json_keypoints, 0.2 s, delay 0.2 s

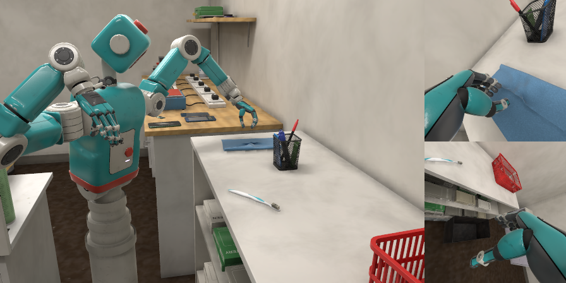R 288 -211 195, 0 0 -100, 100 0 0, 63, tips 10 -8 81, 14 69 82, 3 70 83, -8 70 80, -19 69 68. L 276 415 67, 18 -31 -93, -90 -43 -3, 18, tips 10 -17 82, 14 -45 82, 3 -45 83, -9 -45 81, -19 -46 72. Camera 847 -656 409, -53 79 -32, 83 56 0
{"right": {"points": [288.8, -211.2, 314.5, 246.8, -211.0, 194.6, 330.2, -211.1, 194.4], "thumb": [9.8, -7.6, 81.3], "index": [13.9, 69.4, 82.1], "middle": [2.6, 69.9, 82.7], "ring": [-8.3, 70.1, 80.3], "little": [-18.6, 68.6, 67.6]}, "left": {"points": [254.5, 452.6, 178.8, 259.0, 406.9, 66.4, 293.3, 423.1, 67.6], "thumb": [9.7, -17.0, 82.1], "index": [13.6, -44.6, 82.5], "middle": [2.6, -44.9, 82.9], "ring": [-8.8, -44.9, 80.5], "little": [-18.5, -46.3, 71.6]}}

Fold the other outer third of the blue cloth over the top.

{"right": {"points": [289.2, -211.4, 314.3, 247.1, -211.2, 194.4, 330.5, -211.3, 194.2]}, "left": {"points": [235.7, 445.7, 179.1, 258.1, 404.3, 67.2, 281.4, 433.8, 67.2], "thumb": [9.9, -16.5, 81.9], "index": [13.6, -44.3, 82.4], "middle": [2.6, -44.4, 82.9], "ring": [-8.7, -45.0, 80.5], "little": [-18.4, -45.9, 71.7]}}
